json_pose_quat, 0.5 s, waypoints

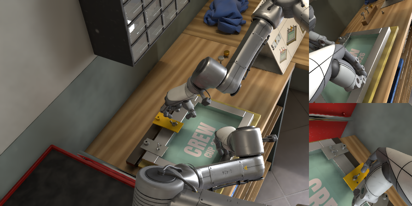R 641 -135 910, -1 0 -100, 95 30 -1, 29, tips 14 19 125, 16 81 125, 6 47 79, -11 44 71. L 436 -85 878, 1 -1 -100, -74 67 -1, 0, tips 18 -46 132, 24 -56 134, 6 -58 134, -11 -61 131. Base. Camera 222 631 1926, 38 -57 -73, -88 -45 -11
{"right": {"position": [0.641, -0.135, 0.910], "rotation": [0.003, -0.590, -0.808, 0.003], "gripper": 0.029, "thumb": [0.014, 0.019, 0.125], "index": [0.016, 0.081, 0.125], "middle": [0.006, 0.047, 0.079], "ring": [-0.011, 0.044, 0.071]}, "left": {"position": [0.436, -0.085, 0.878], "rotation": [0.001, -0.408, 0.913, -0.006], "gripper": 0.000, "thumb": [0.018, -0.046, 0.132], "index": [0.024, -0.056, 0.134], "middle": [0.006, -0.058, 0.134], "ring": [-0.011, -0.061, 0.131]}, "base": [0.000, 0.000, 0.000]}

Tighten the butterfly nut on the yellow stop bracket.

{"right": {"position": [0.661, -0.136, 0.901], "rotation": [0.002, -0.529, -0.848, -0.001], "gripper": 0.023, "thumb": [0.015, 0.023, 0.122], "index": [0.018, 0.077, 0.124], "middle": [0.006, 0.047, 0.081], "ring": [-0.011, 0.044, 0.072]}, "left": {"position": [0.436, -0.083, 0.867], "rotation": [0.001, -0.409, 0.912, 0.000], "thumb": [0.018, -0.053, 0.130], "index": [0.023, -0.054, 0.133], "middle": [0.006, -0.056, 0.134], "ring": [-0.011, -0.062, 0.131]}}
